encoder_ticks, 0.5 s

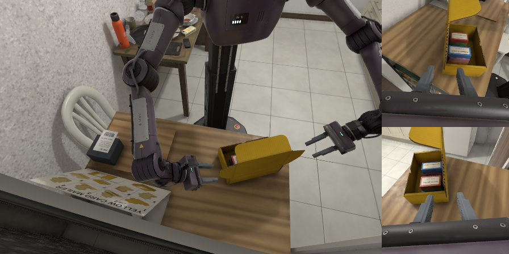R joints 58 38 -66 41 -80 36 -9, 544 -215 180, -4 82 -57, 100 5 0, 43. L joints 43 45 -50 63 -71 26 5, 527 186 181, 4 -82 -57, -100 -4 -1, 42. Torso joints 908. Base. Camera 804 -309 906, -55 6 -83, 18 98 -5
2703,2478,1295,2516,1142,2463,1946,43,2541,2555,1474,2765,1238,2346,2110,42,908,0,0,2048

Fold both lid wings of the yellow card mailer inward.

2667,2466,1263,2587,1267,2460,2038,43,2527,2490,1456,2736,1290,2314,2110,42,908,0,0,2048
